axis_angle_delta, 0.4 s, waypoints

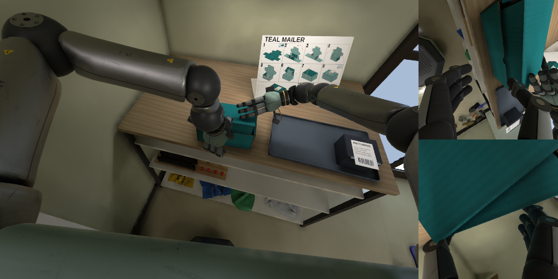R 674 -83 956, -6 92 -38, -81 18 56, 116, tips 0 -67 145, 23 67 146, 0 66 147, -23 66 147. L 491 -5 980, 38 -18 -91, 82 -39 42, 65, tips 0 45 145, 23 -38 147, 0 -38 147, -23 -38 147. Base. Head 6 54. Camera 128 6 1484, 57 6 -82, 10 -99 0

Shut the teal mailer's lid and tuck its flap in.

right position: -0.5 -0.4 -0.9; rotation: 0.05 -0.92 0.38 9.4; gripper: 11.7; thumb: 0.0 0.0 0.0; index: 0.0 -0.4 0.1; middle: 0.0 0.0 0.0; ring: 0.0 0.0 0.0
left position: 0.2 3.9 2.5; rotation: 0.05 0.06 -1.00 8.7; gripper: 4.3; thumb: 0.0 -1.2 0.0; index: 0.0 0.8 0.0; middle: 0.0 0.9 0.0; ring: 0.0 0.9 0.0
base: 0.0 0.0 0.0
head: -0.2 -0.1
